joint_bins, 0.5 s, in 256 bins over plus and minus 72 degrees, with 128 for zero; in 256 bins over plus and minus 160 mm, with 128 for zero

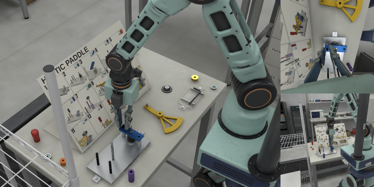R joints -34 24 -17 127 12 31 -94, 389 120 87, 0 0 -100, -98 -19 0, 17. Torso joints 377. Base. Camera -88 796 1008, 38 -62 -69, -86 -52 0

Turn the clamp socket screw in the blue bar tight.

146 127 149 128 112 126 53 0 128 128 128 128
